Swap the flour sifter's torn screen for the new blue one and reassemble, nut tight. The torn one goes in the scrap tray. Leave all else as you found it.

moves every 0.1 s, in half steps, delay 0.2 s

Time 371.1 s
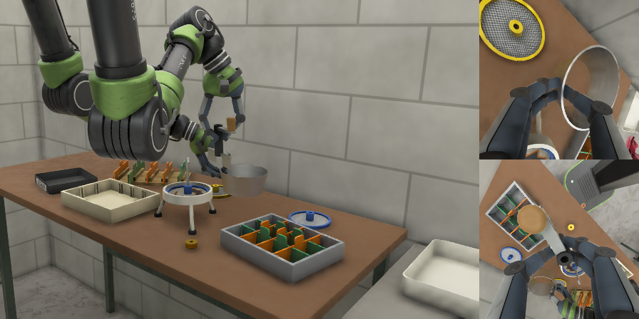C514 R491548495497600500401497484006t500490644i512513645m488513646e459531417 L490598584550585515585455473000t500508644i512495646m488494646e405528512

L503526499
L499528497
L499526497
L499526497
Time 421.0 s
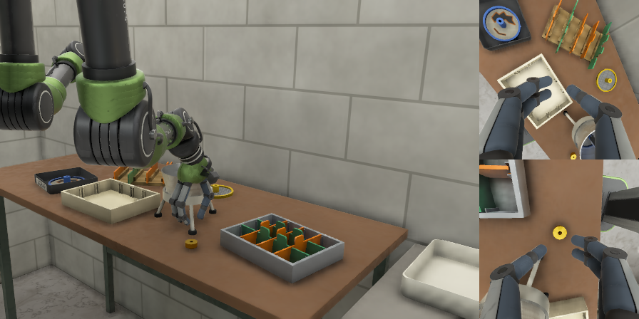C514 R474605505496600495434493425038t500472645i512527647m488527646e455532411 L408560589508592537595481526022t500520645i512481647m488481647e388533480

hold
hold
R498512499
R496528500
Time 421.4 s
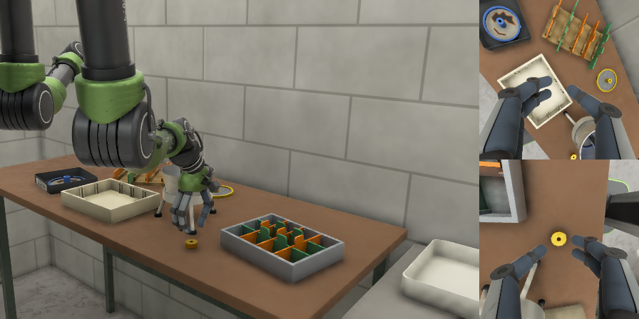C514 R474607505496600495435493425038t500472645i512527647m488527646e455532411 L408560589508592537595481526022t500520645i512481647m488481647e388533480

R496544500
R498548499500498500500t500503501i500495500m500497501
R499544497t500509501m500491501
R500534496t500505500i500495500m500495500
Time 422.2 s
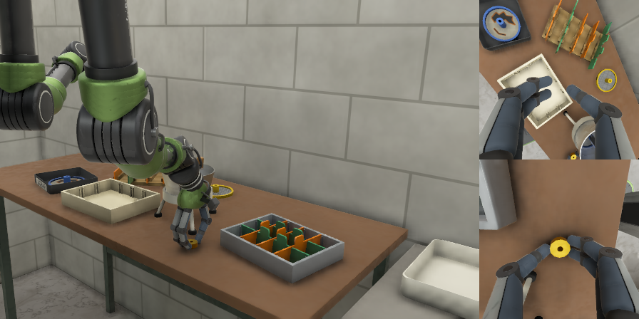C514 R474618505496600495435493424023t500480646i512520647m488520647e456532414 L408560589508592537595481526022t500520645i512481647m488481647e388533480

Rt500519492
R501496498t500517493m500485495
R501486498i500485495
R501474498t500517493
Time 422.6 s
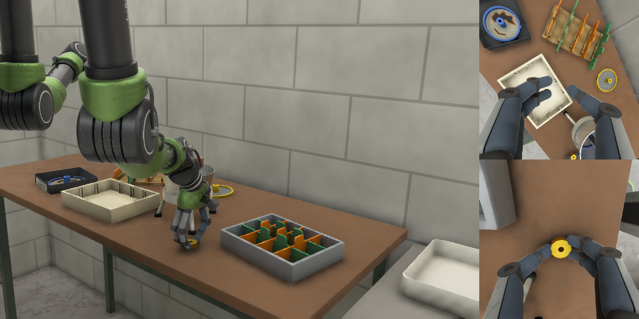C514 R474618505496600495435493424020t500482644i512520646m488519646e456532414 L408560589508592537595481526022t500520645i512481647m488481647e388533480

R499460497m500484494
R499448497
R499442497
R499444497
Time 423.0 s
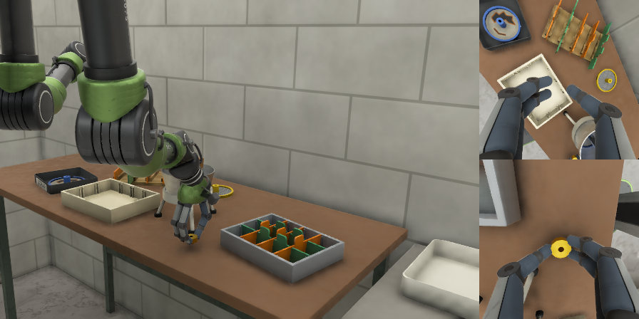C514 R474612505496600495435493424020t500482644i512520646m488519646e455532412 L408560589508592537595481526022t500520645i512481647m488481647e388533480

R499454497
R499466497
hold
hold
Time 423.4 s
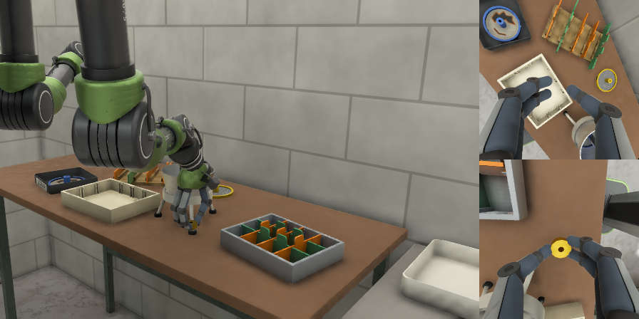C514 R474604505496600495435493424020t500482644i512520646m488519646e455532410 L408560589508592537595481526022t500520645i512481647m488481647e388533480

R501496498
hold
hold
hold
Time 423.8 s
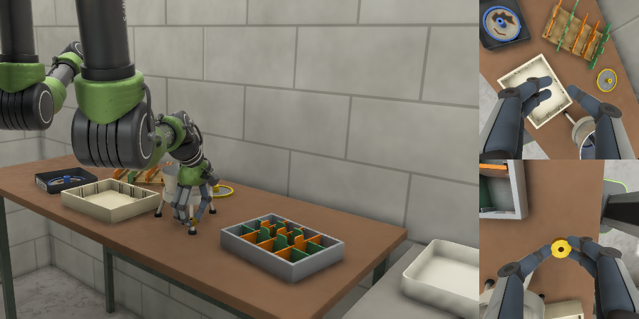C514 R474603505496600495435493424020t500482644i512520646m488519646e455532410 L408560589508592537595481526022t500520645i512481647m488481647e388533480

hold
R499486502500498500500
R496472507500496500500
R497450516500492500500
R494434522500488500500
R494414530500486500500
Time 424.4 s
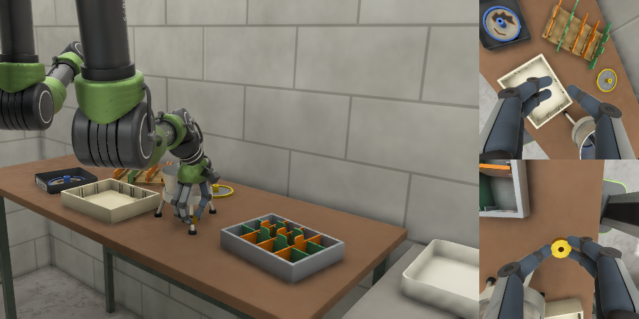C514 R474600506496600494436493423020t500482644i512520646m488519646e455532411 L408560589508592537595481526022t500520645i512481647m488481647e388533480

R492400534499484502500
R493390537499482502500
R492384539499480502500
R491388547500478500500
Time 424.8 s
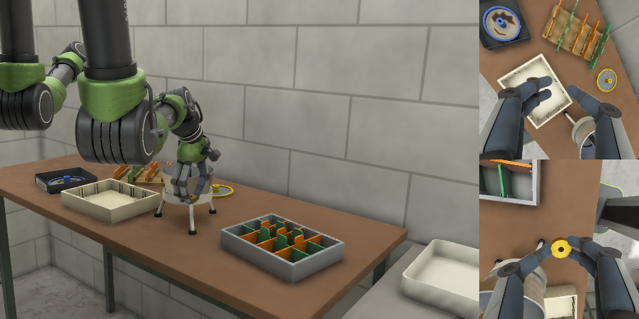C514 R472583513496600494445493417020t500482644i512520646m488519646e456531416 L408560589508592537595481526022t500520645i512481647m488481647e388533480

R488396561500478500500
R485418580500478500500
R482442596499476502500
R479470606499478502500
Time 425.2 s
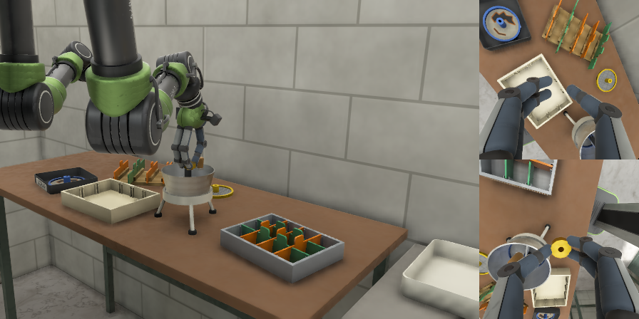C514 R471565523497600493456493411020t500482644i512520646m488519646e457528428 L408560589508592537595481526022t500520645i512481647m488481647e388533480

R479490606499480502500
R484502592500484500500
R485504575500486500500
R490504553502490501500
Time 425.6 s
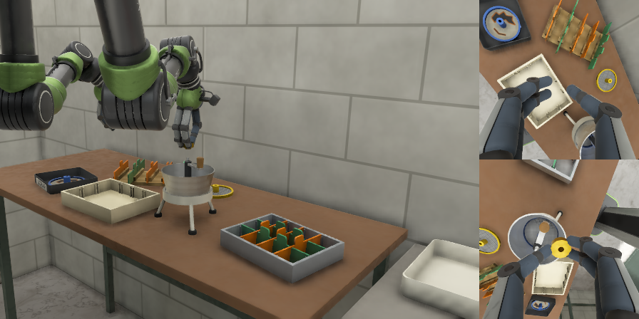C514 R468562540497600491467491406020t500482644i512520646m488519646e457520445 L408560589508592537595481526022t500520645i512481647m488481647e388533480

R491502536
R496500518i500484495
hold
R500498500
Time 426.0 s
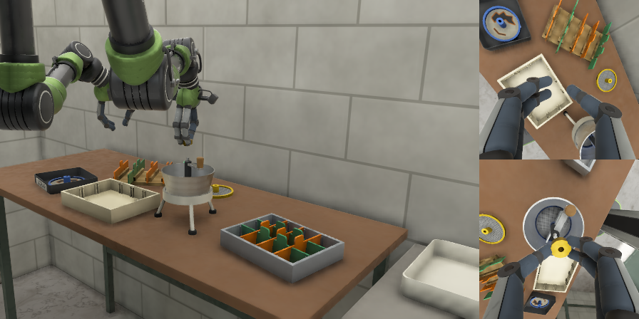C514 R466563550497600491472491404020t500482644i512520646m488519646e457515452 L408560589508592537595481526022t500520645i512481647m488481647e388533480

hold
R499500497501498498500
Rt500516494
hold
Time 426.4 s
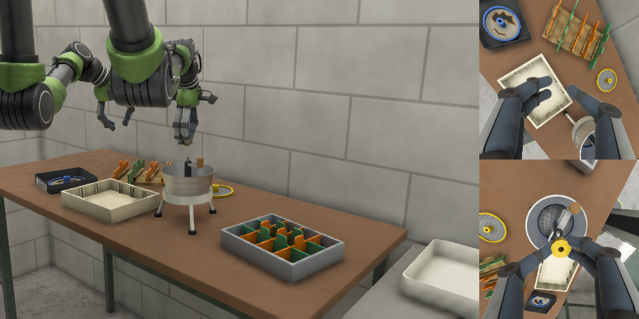C514 R466563551497600492472491404020t500482644i512520646m488519646e457515452 L408560589508592537595481526022t500520645i512481647m488481647e388533480

R500500496
R503510495
R503524495t500515495i500486495m500486495
R503532495498500499500
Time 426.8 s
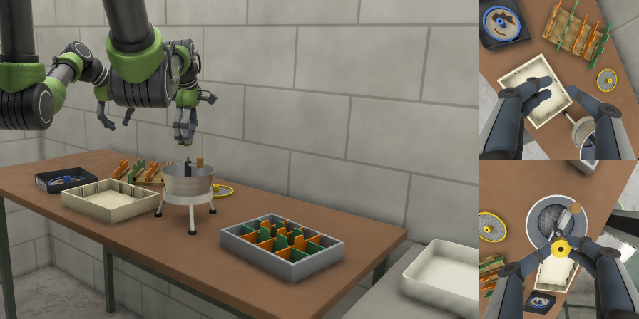C514 R466563551498600492473492404020t500482645i512519646m488519646e457515452 L408560589508592537595481526022t500520645i512481647m488481647e388533480

R503530495i500487495
R502524496t500514494m500487495
R502520496t500514495i500488496m500488496
R500516496t500513495
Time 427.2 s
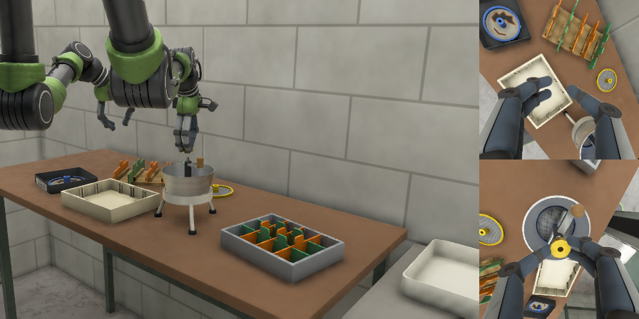C514 R466569550498600491473491404020t500481645i512519646m488518646e457515452 L408560589508592537595481526022t500520645i512481647m488481647e388533480

R499514497t500514495
R499514497
R499512497
R499508497
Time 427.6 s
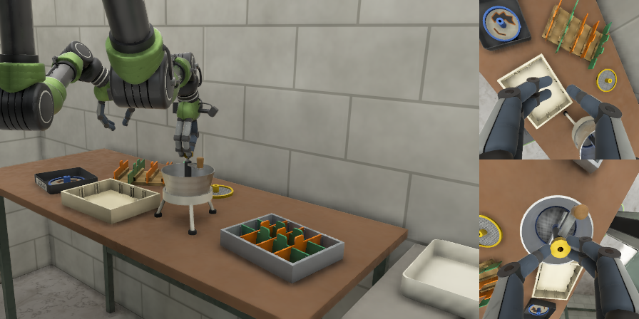C514 R466573550498600491473491404020t500481645i512519646m488518646e457515452 L408560589508592537595481526022t500520645i512481647m488481647e388533480

hold
R499502497
hold
hold
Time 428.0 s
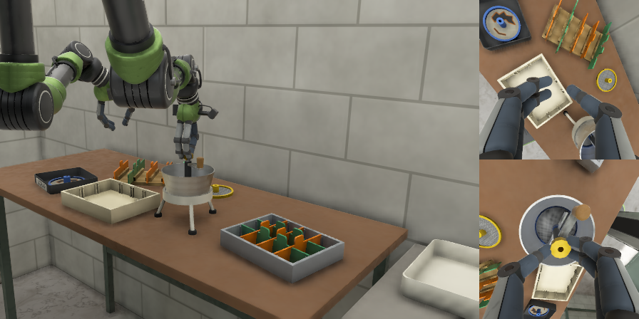C514 R466573550498600491473491404020t500482645i512519646m488519646e457515452 L408560589508592537595481526022t500520645i512481647m488481647e388533480

R501502498501522498500
R501502498503546499500
R504502497503578499500
R504502497502598501500
R504502495500612500500
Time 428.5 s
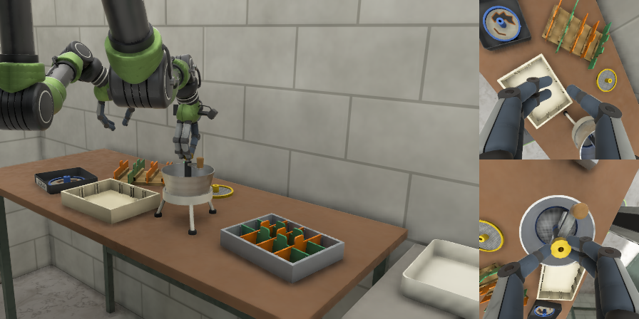C514 R467573550497600493452492413020t500482645i512519646m488519646e456515453 L408560589508592537595481526022t500520645i512481647m488481647e388533480

R504502495500616500500
R503502495499618497500
R504500493498618499500
R502500492500618500500
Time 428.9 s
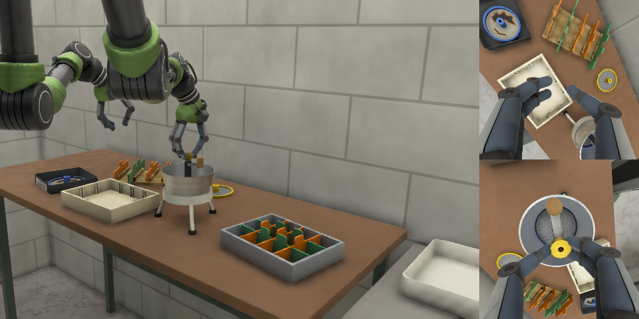C514 R467573550492600496408491462020t500482645i512520646m488519646e454510459 L408560589508592537595481526022t500520645i512481647m488481647e388533480

R502502492500614500500
R499502493500600500500
R498502495499580502500t500510497i500490497m500490497
R500502496499550502500t500503499i500497499m500497499
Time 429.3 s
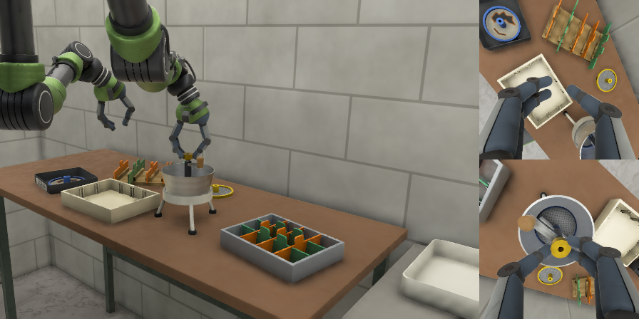C514 R467573550491600502403491521020t500482645i512519646m488519646e454501468 L408560589508592537595481526022t500520645i512481647m488481647e388533480

R499500497t500499500i500501500m500501500
R499498497499508497500t500498500i500502500m500502500
R497496496500498496500t500497500i500503500m500503500
R500494496501478498500t500496500i500504500m500504500
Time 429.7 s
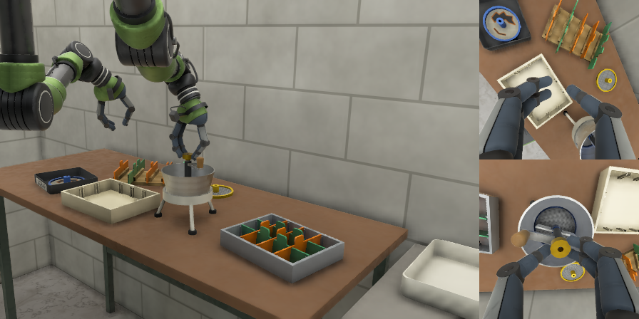C514 R467573549492600504413491548024t500480645i512521646m488520646e455497471 L408560589508592537595481526022t500520645i512481647m488481647e388533480

R502492496501454503500t500494500i500505500m500506500
R503492495502426505500i500503500
R504492497503404508500
R503496499501390507500t500499500m500501500
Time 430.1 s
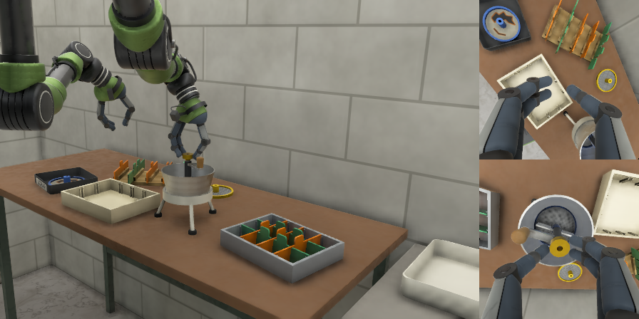C514 R467572550491600503406491533034t500474645i512525647m488525646e454502467 L408560589508592537595481526022t500520645i512481647m488481647e388533480

R502498501500384509500
R499500502499384506500
R497500501501384503500
R496498500502384501500
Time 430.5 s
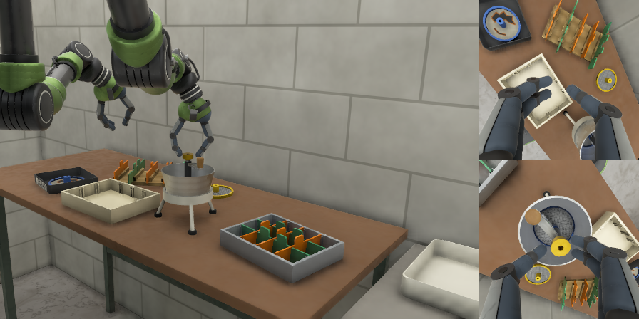C514 R467572550486599494409485461037t500472645i512526647m488526646e456509460 L408560589508592537595481526022t500520645i512481647m488481647e388533480

R496498498501388498500
R497498496500402500500
R497498496500422500500
R499498497500452500500
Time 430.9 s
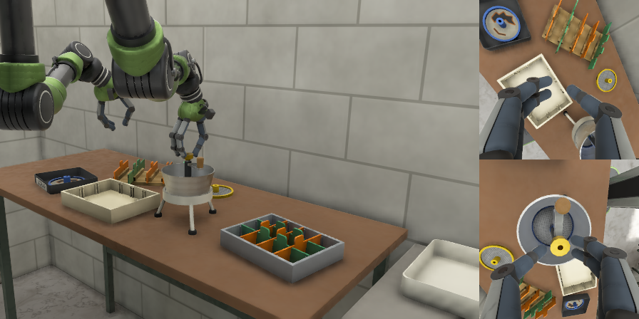C514 R467572550492599487448485416037t500472645i512526647m488526646e457512456 L408560589508592537595481526022t500520645i512481647m488481647e388533480

hold
hold
hold
hold
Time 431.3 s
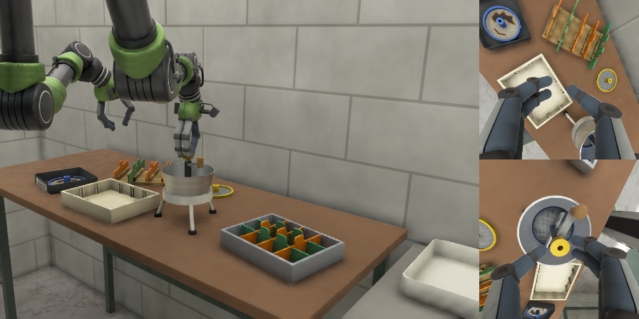C514 R467572550496599485473485405037t500472645i512526647m488526646e458513455 L408560589508592537595481526022t500520645i512481647m488481647e388533480

R500504496502500501500t500504500i500495500m500495500
R498508495504500500500
Rt500504500i500495500m500495500
R500504496503504499500t500504500i500495500m500495500
R501500498500526500500t500504500
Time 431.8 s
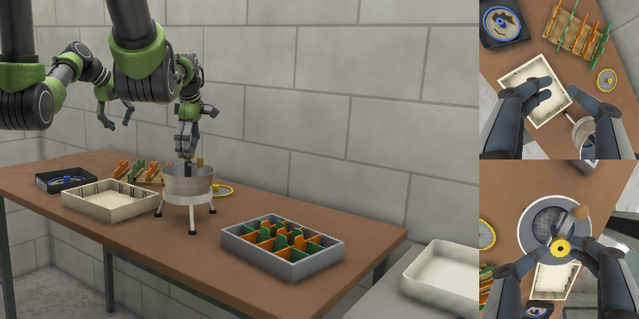C514 R467573550496599486473486405029t500476645i512522647m488522646e458514454 L408560589508592537595481526022t500520645i512481647m488481647e388533480

R503500499500554500500t500505499i500496499m500496499
R504500497501590498500t500517493i500487495m500486495
R504500497501616498500t500527486i500479490m500477490
R504498495501630498500t500524488i500480492
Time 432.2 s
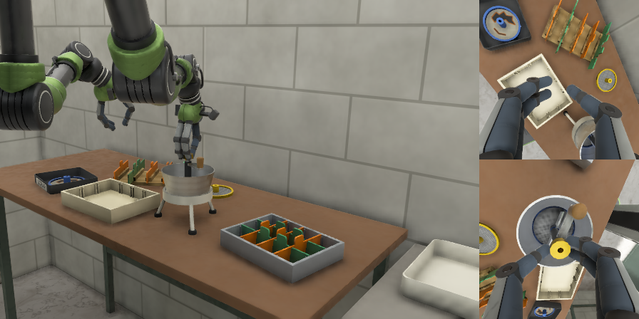C514 R467573550493599488455486412023t500479645i512519647m488521647e457513455 L408560589508592537595481526022t500520645i512481647m488481647e388533480

R504498495501636498500i500480492
R504496493501638498500t500524489i500479492m500476491
R502496492501638498500
R502496492501638498500
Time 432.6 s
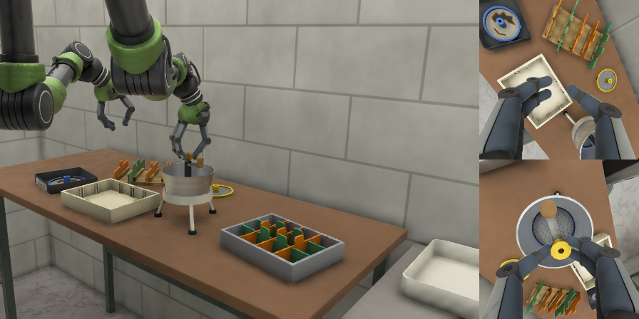C514 R467574550487599497403486479020t500482644i512518646m488520646e455508461 L408560589508592537595481526022t500520645i512481647m488481647e388533480

R500496491498638499500
R497498492497638501500t500523490m500477491
R497498492497638501500
R497496492499638502500t500522490i500481492m500478491
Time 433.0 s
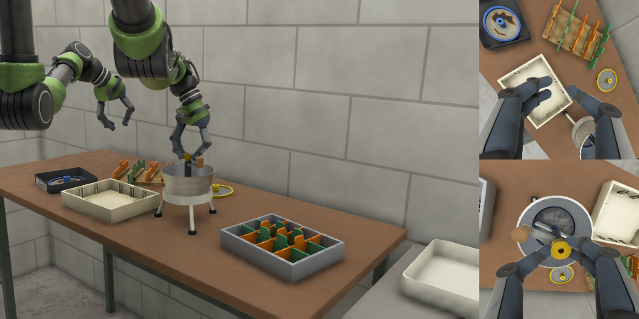C514 R467574549489599507414487549020t500482644i512518646m488520646e456499470 L408560589508592537595481526022t500520645i512481647m488481647e388533480

R495496491499640502500
R495498493499640502500t500521491i500482493m500479492
R494498495499638502500
R494498495499638502500
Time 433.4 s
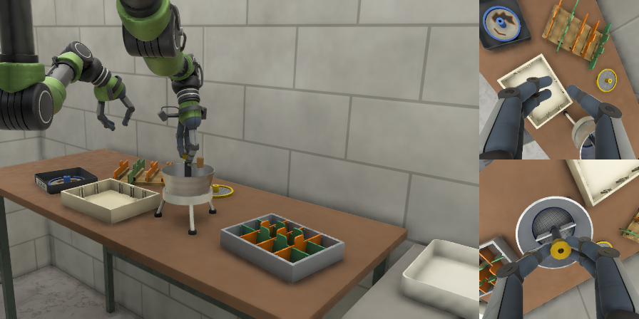C514 R467574549498599514479486597020t500481644i512517646m488519646e459491475 L408560589508592537595481526022t500520645i512481647m488481647e388533480

R493498496498638504500
R494498499500640504500
R494498499501640503500t500520491
R494498499501638503500m500480492
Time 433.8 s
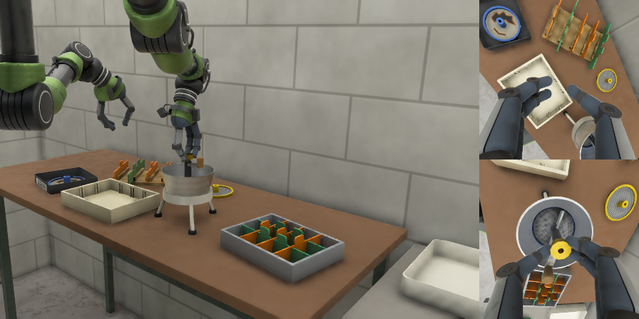C514 R466574549509599510557486581020t500481644i512517646m488519646e462493473 L408560589508592537595481526022t500520645i512481647m488481647e388533480

R495498502501638503500i500483494
R496498503503638504500
R496498503504640502500
R498498504504638502500
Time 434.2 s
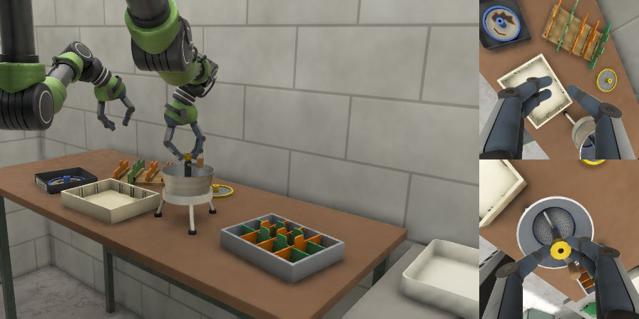C514 R466574550514599499599486501020t500481644i512517646m488519646e463503465 L408560589508592537595481526022t500520645i512481647m488481647e388533480

R498498504504638502500
R501498503502638501500
R502498501502634501500
R503498499502618501500
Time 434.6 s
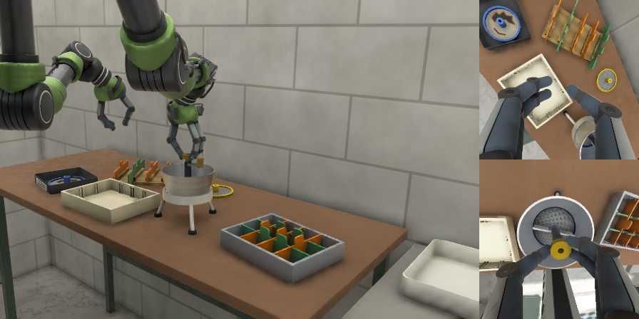C514 R466574550510599491574486434020t500481644i512518646m488519646e461511457 L408560589508592537595481526022t500520645i512481647m488481647e388533480

R501498498501592498500t500515494i500487495m500485494
R501496498501556498500t500505499i500495499m500495499
R499496497501526498500t500499500i500501500m500501500
R499494497500508500500t500498500i500502500m500502500
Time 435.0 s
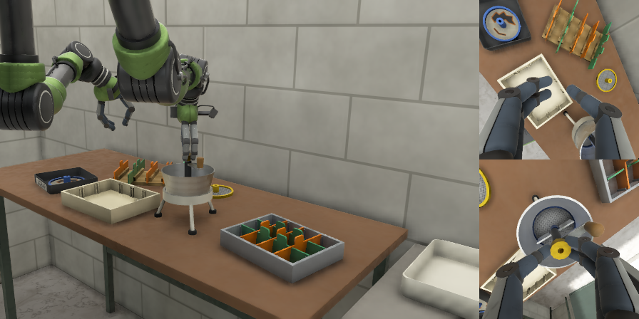C514 R466574550502599486517486402021t500481644i512518646m488520646e459513454 L408560589508592537595481526022t500520645i512481647m488481647e388533480

R499494497500498500500t500497500i500503500m500503500
R496492498502474501500t500497500i500504500m500504500
R496492498502446501500t500495501i500506500m500504500
R495492497502410501500
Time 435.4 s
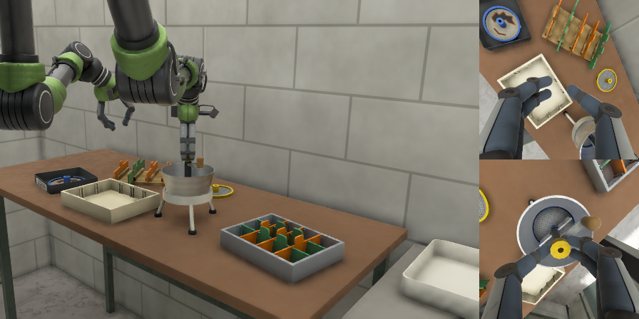C514 R466573550502599486512486402027t500478644i512521647m488523647e459514454 L408560589508592537595481526022t500520645i512481647m488481647e388533480

R495492497502386501500i500503500
R495496496502370501500
R495498493502364501500t500499500
R496498494502362501500
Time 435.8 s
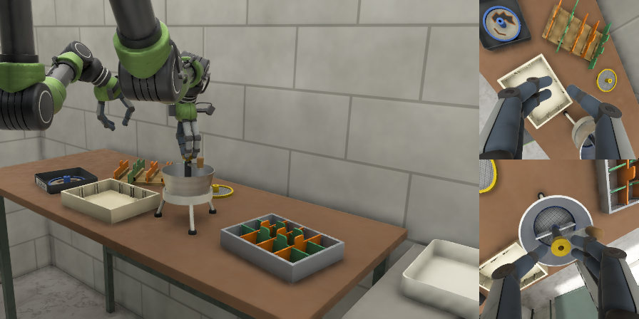C514 R466572550508599489561487422036t500473645i512526647m488526647e461511457 L408560589508592537595481526022t500520645i512481647m488481647e388533480

R497496492500362500500
R500496491500362500500
R500498491499362502500
R500498491499362502500
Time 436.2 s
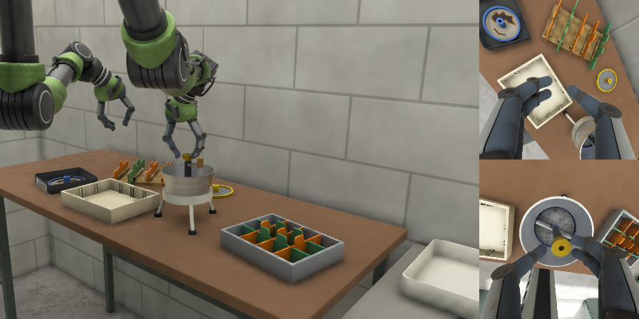C514 R465572550514599499599486493036t500473645i512526647m488526647e463504464 L408560589508592537595481526022t500520645i512481647m488481647e388533480

R502498492499362502500
R502496492500362500500
R504496493500364500500
R502496492500364500500
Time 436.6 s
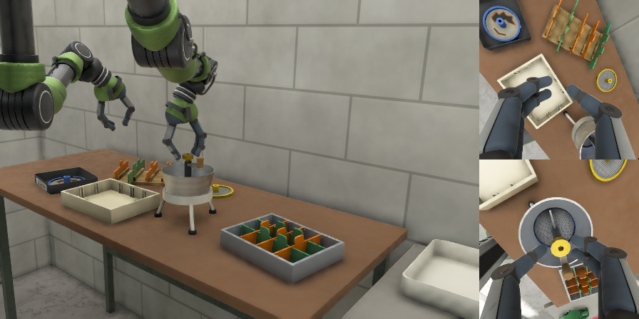C514 R466572549509599509571487569037t500473645i512526647m488526647e463495473 L408560589508592537595481526022t500520645i512481647m488481647e388533480

R504498493498362499500
R505498494498362499500
R504498495501362498500
R505498498501362498500
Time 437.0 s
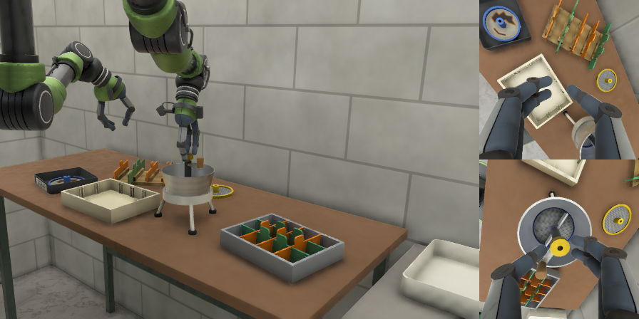C514 R466572549499599513497487599037t500473645i512526647m488526647e459491475 L408560589508592537595481526022t500520645i512481647m488481647e388533480

R504498497501362498500
R504496500499362497500
R503498499499362497500
R501498503501362498500
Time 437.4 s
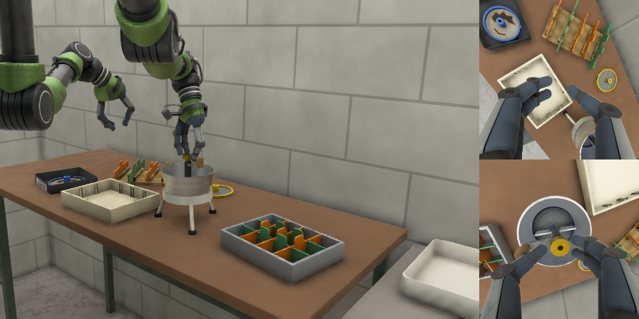C514 R467572549489599508418486556037t500473645i512526647m488526647e456499469 L408560589508592537595481526022t500520645i512481647m488481647e388533480

R499500502501362498500
R499498502501364498500
R497498501500364500500
R497498501500364500500
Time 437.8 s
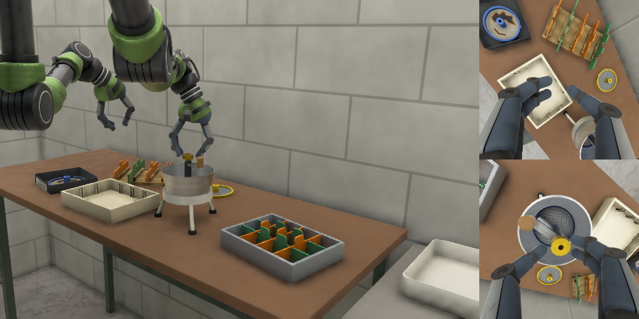C514 R467572550487599498402487486037t500473645i512526647m488526647e455508461 L408560589508592537595481526022t500520645i512481647m488481647e388533480

R496500500502366501500
R496498498502382501500
R497498496502408501500
R498498495500444500500
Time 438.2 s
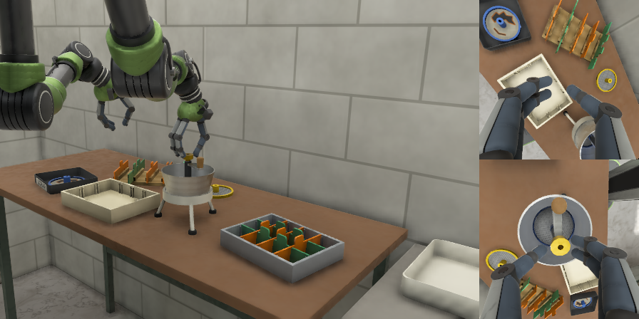C514 R467572550493599488450486414037t500473645i512526647m488526647e457513455 L408560589508592537595481526022t500520645i512481647m488481647e388533480

R500500496500474500500
hold
hold
hold
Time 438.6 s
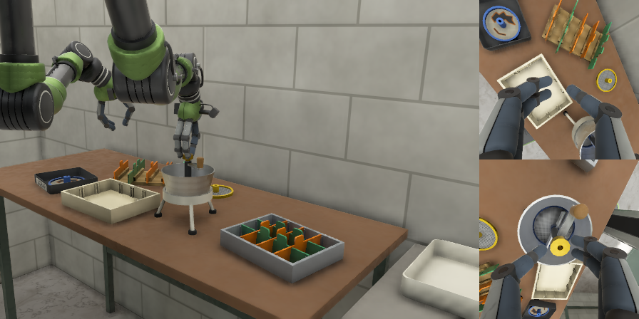C514 R467572550496599487473486405037t500473645i512526647m488526647e458514454 L408560589508592537595481526022t500520645i512481647m488481647e388533480

R500502496t500505500i500495500m500494500
R500506496
R498508495t500505500i500495500m500494500
R500504496500504500500t500505500i500495500m500495500
R501502498500524500500t500504499i500496499m500496499
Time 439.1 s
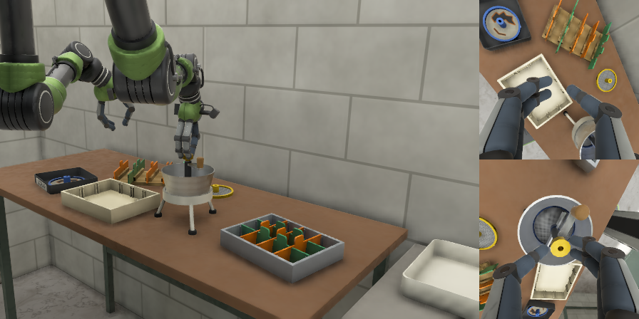C514 R467573550496599487473486405028t500477645i512522647m488522647e458514454 L408560589508592537595481526022t500520645i512481647m488481647e388533480

R503500499501554498500t500515494i500488496m500488496
R504500497501588498500t500525488i500480492m500480492
R504500495501616498500i500480492m500480492
R505498494501630498500i500479492m500480492
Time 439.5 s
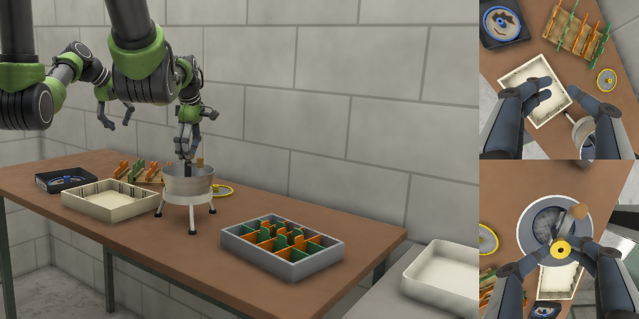C514 R467574550494599488455486412022t500481644i512520646m488519646e457513455 L408560589508592537595481526022t500520645i512481647m488481647e388533480

R505498494501636498500
R504498493501638498500t500522490
R502498492501638498500
R500498491501638498500
